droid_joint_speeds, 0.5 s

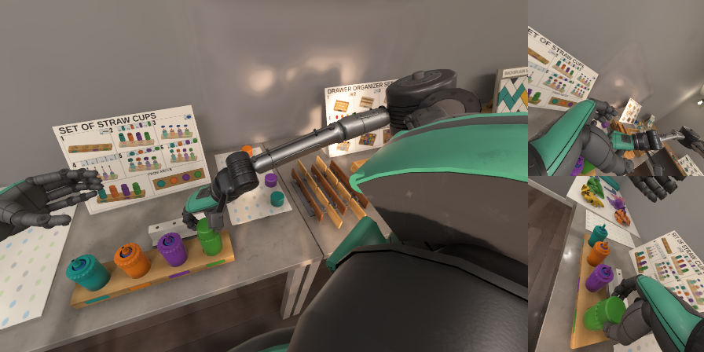R joints 87 72 -112 127 49 -39 39, 391 -176 140, -1 -1 -100, 84 55 -1, 43, tips 15 19 124, 24 76 125, 6 77 125, -10 40 65, -21 39 58. L joints 43 35 -43 87 132 -58 12, 453 -3 341, -60 -80 -6, -80 60 2, 82, tips 15 2 124, 21 -95 125, 4 -95 125, -12 -96 122, -27 -93 108. Torso joints 389. Base. Head -44 42. Camera 66 -58 613, 52 -52 -68, -70 -72 1

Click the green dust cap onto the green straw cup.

[0.02, 0.02, 0.01, 0.02, 0.04, -0.02, -0.03, 0.71, -0.003, -0.029, 0.009, 0.000, 0.012, 0.002, 0.000, 0.011, 0.003, 0.000, 0.000, -0.006, -0.001, 0.001, -0.005, 0.00, 0.00, 0.00, 0.00, 0.00, 0.00, 0.00, 0.15, 0.000, 0.000, 0.000, 0.000, 0.000, 0.000, 0.000, 0.000, 0.000, 0.000, 0.000, 0.000, 0.000, 0.000, 0.000, 0.000, 0.000, 0.000, 0.000, 0.00, 0.00]
